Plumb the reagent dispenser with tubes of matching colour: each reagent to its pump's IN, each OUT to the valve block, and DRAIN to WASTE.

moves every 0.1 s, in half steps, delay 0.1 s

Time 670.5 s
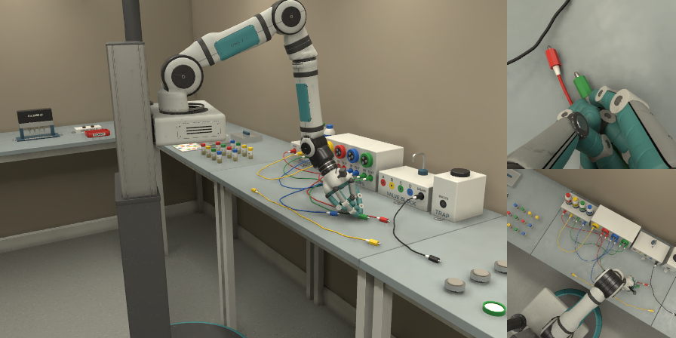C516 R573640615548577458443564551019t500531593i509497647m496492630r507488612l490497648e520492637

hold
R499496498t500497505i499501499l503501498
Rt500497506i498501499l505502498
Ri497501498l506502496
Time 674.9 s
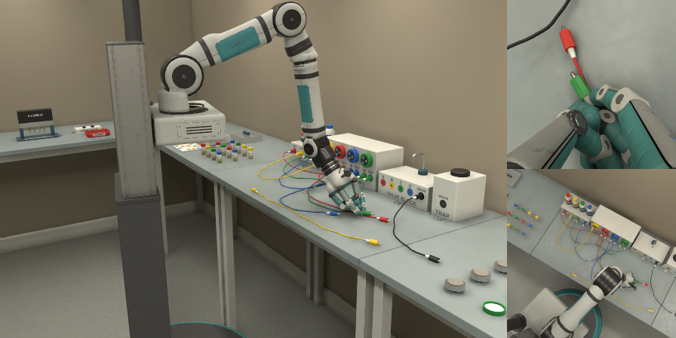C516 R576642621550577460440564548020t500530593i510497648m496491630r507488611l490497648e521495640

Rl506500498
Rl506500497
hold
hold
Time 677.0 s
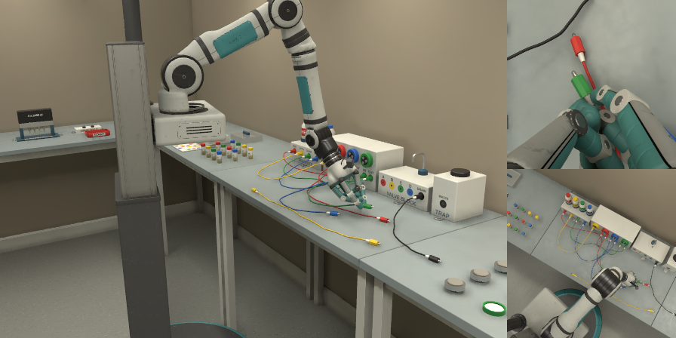C516 R577635621546580462433559545020t500530594i511497649m496491630r507488611l491497648e517487637

R520478514505476525500
R523484519507472524500
R527486521510470520500
R528490523512468516500
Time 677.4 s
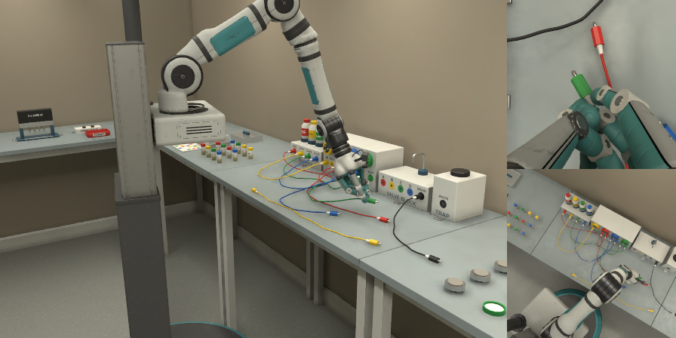C516 R582631627537590476415543531020t500530593i511497649m496491630r507488612l491497648e516483634

R528492523512464509500
R527492521514462503500
R524492521513464502500
R526494520513464499500
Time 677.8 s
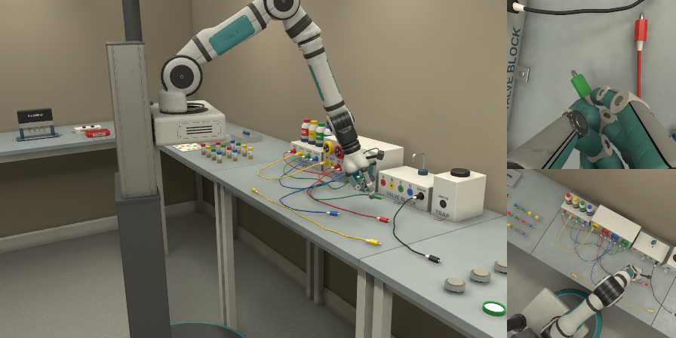C516 R588630631538592493409539513020t500530594i511497649m496491630r507488611l491497648e516483629

R527496521514464496500
R526498520513464495500
R527498519511464491500
R529500518510464489500
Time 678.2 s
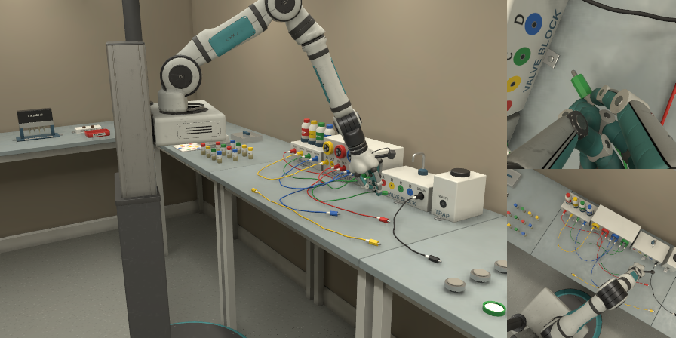C516 R594630636541591511410542492019t500530593i511497649m496491630r506488612l491497648e518485625

R528504516511466487500
R529506513510468485500
R525508511507474484500
R521504508504478484500
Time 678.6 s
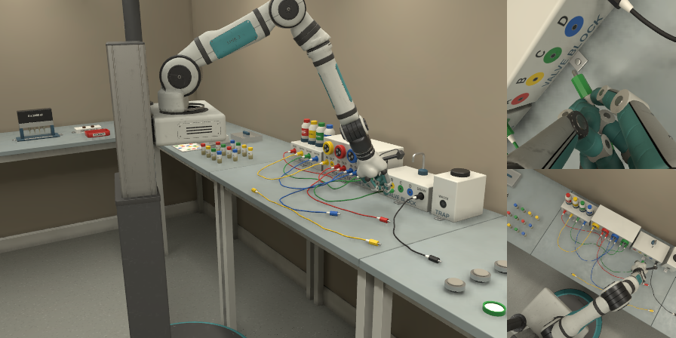C516 R601632640546584528419553474020t500530593i511497649m496491630r507488612l491497648e521490622

R513504506503484486500
R509500504501490490500
hold
hold
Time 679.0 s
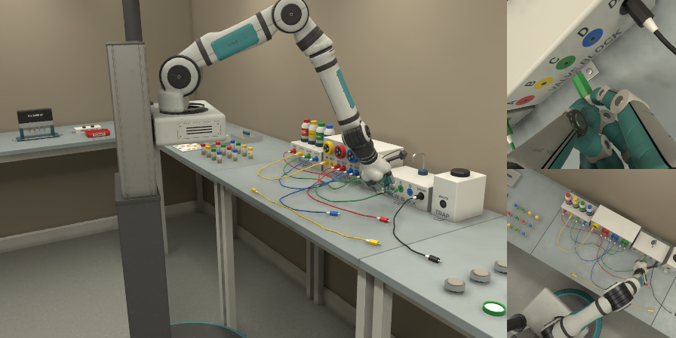C516 R603632641549581531424558469020t500530594i511497649m496491630r507488611l491497648e522492621

R497500499502500499500
hold
hold
R502498503493494500500
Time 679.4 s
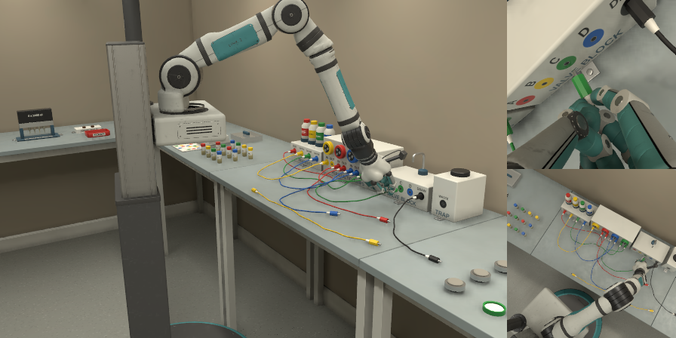C516 R603632641549581532425558469020t500530593i511497649m496491630r506488612l491497648e522492621

R509496507487488501500
R510496508491490501500
R509498507
R507500503500498500500
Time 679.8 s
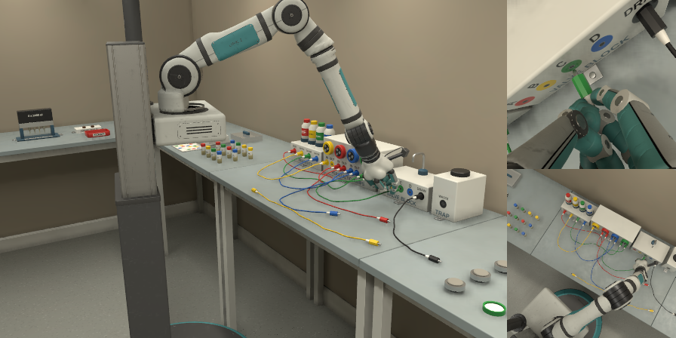C516 R605632643547583530426556462020t500530594i511497649m496491630r507488611l491497648e522493622

R507498503501498497500
R505498504506500490500
R506498506510500482500
R510498506515500475500
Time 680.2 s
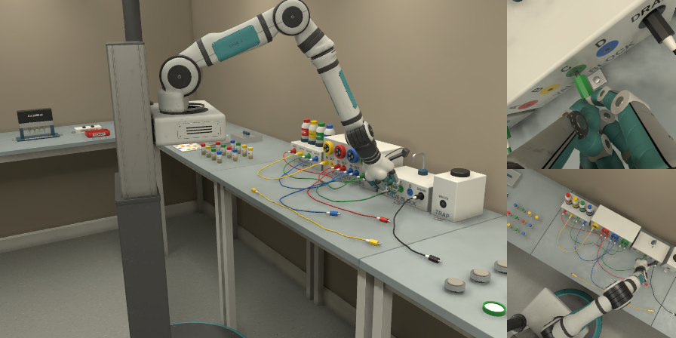C516 R606632644552579533430562463019t500530593i510500648m496491630r506488612l491498648e523494622

R513498506517500469500
R512498505512500474500t500497505i496495498r504498493l501497499
R511496503508500486500i497493499l500494500
Rt500498506i499494500l500494500
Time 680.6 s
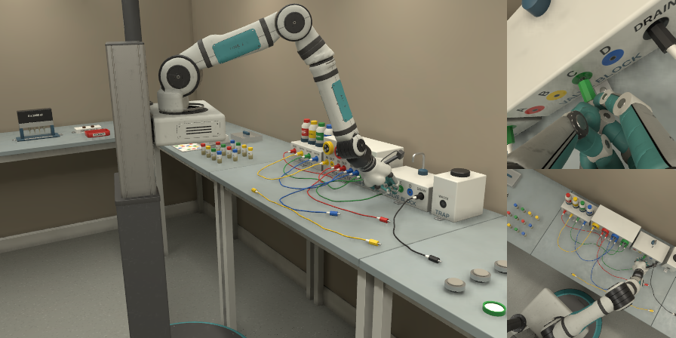C516 R608632644563567539441574469019t500529592i510503646m496491630r507488612l491501646e525498620

hold
Rt500499508i500494502m493493488r505496488
R509496504503500493500i501494502m492492485r506495482l501494501
R512496505508500486500m492492485
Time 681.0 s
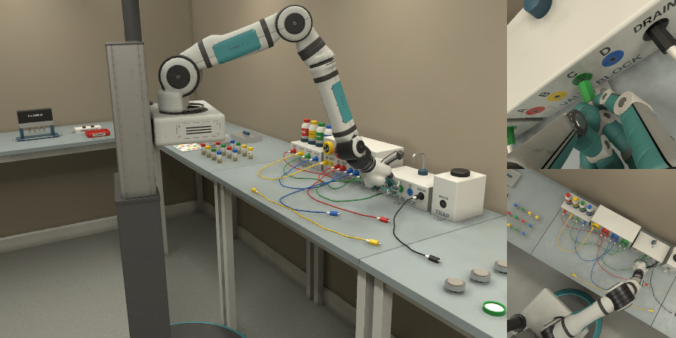C516 R608632645565565540443576470021t500531594i510504646m496490628r507488610l490502646e525498620

R515496505511500479500m492493485
R516496507511500479500i502492502m492493485l500492502
R517494509509500483500l499491503
Ri498493501m491493484l501493501
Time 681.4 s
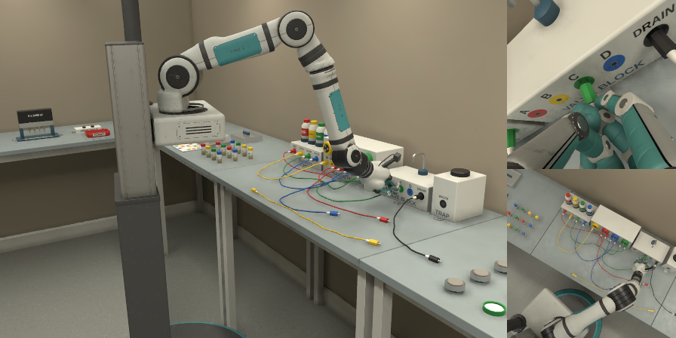C516 R609632644572555543451584475021t500531593i511506646m496490627r507488610l491504645e527503618

hold
R514494508
hold
R515494510503500493500
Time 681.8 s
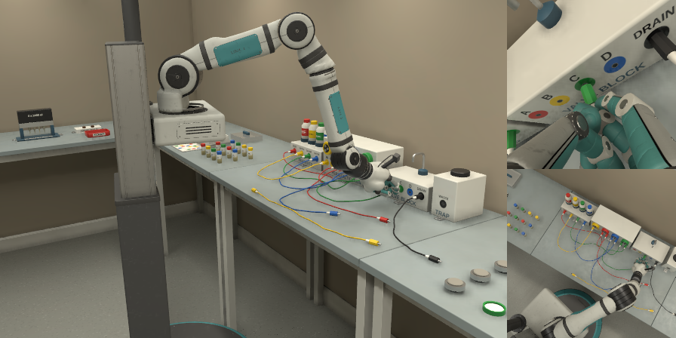C516 R609632645572554543452584475021t500531593i510507645m496490627r507488610l490505645e527503618

R517492513506500487500
R518492515506500487500
R521492516
hold
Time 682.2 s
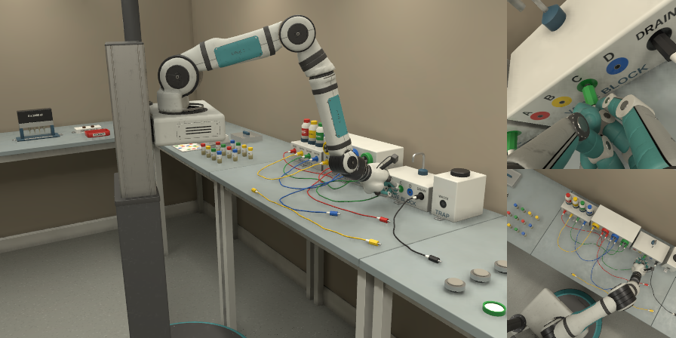C516 R610631645575549544456587477021t500531592i509509645m496490627r507488610l490506645e527505618

R518494510
Rm491493484
hold
Rt500497507m493495490r504496488
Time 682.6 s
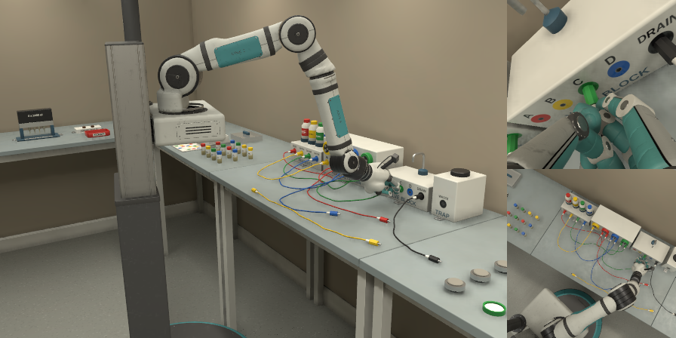C516 R610631645575550544456587477021t500531593i510509645m496490627r507488609l490506645e527505618

R511496507i499494501m494497493r503498493l501494501
R504500502t500497507
R497500499498498508500m494497493r503498493
R491500496488500523500t500497507m495497494r503498494l501495501
R491498496485500525500t500497506i498497500r503498493l501498500
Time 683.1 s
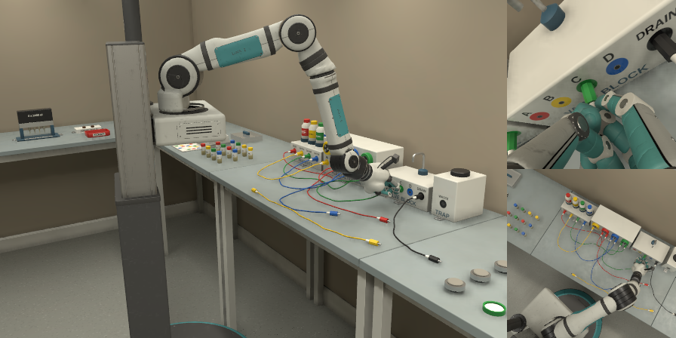C516 R609632645571556543450583474020t500531592i510504646m496491628r507488611l490502646e527502618

R492496498i497499499l502500499
Ri497499499l502500499
Rt500497507i497498499l501498500
R497498499t500498508
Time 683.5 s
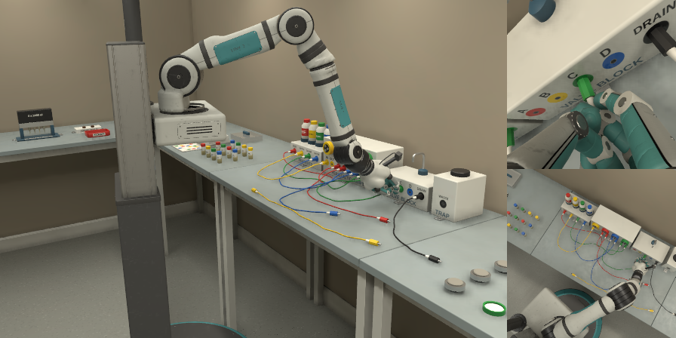C516 R608632644567562541445578471020t500530592i510502647m496491628r507488610l490500646e526500619

Ri498498499l501497500
Rt500498508i498498500l501497500
hold
R498496501
hold
Rt500497506r503498493
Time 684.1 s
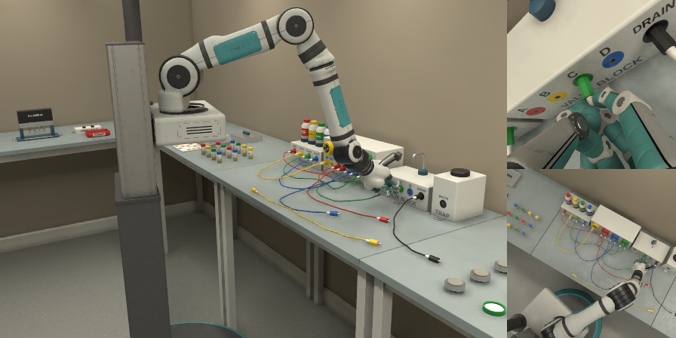C516 R608632644567562541445578471019t500530592i511501648m496491628r507488611l491497647e525500619

Ri498498500
Ri504499500l497499500
Rt500497507
Rt500498508
Ri503498500l497499500
Rt500498508i502497500l497499500
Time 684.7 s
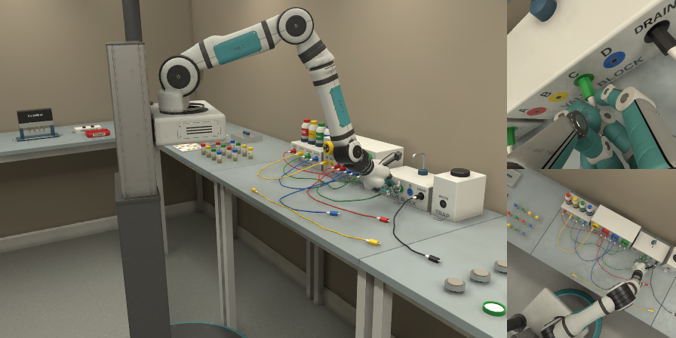C516 R608632645567562541445579471020t500531593i515500648m496491628r507488610l488496646e525500619

Ri502496500l497499500
Ri501497500
Rt500497506i500498499
Rt500497506
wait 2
R483486491501502506500t500498508m491491483r505495482
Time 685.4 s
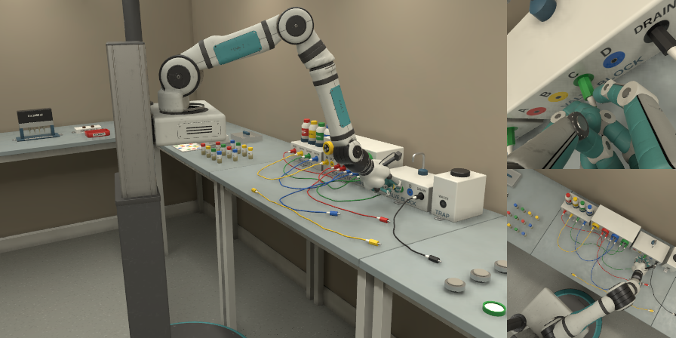C516 R608632645567562541445578471019t500530592i515496647m496491629r507488611l485495646e525500619

R468472482503504512500
R458460476505508525500
R453462477506514538500t500497508m491492484r505495484
R450470479502518543500
